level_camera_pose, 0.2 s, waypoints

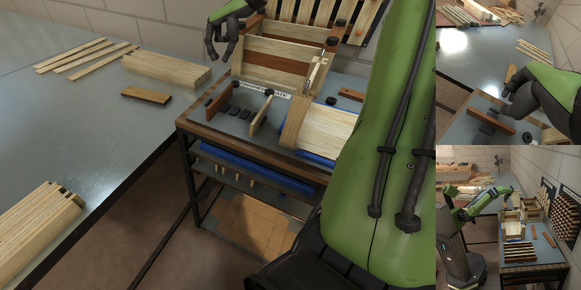R 6 238 544, -9 98 -15, -89 -2 45, 14, tips 15 33 124, 24 61 125, 6 61 125, -10 40 66. Base. Head -35 47. Camera 1259, 0 73 68, 100 0 0
R501560386491598485411498545014t500500500i500500500m500500500r500500500 B500500500 E500500

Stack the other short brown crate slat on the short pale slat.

Rm500501500 B500500499
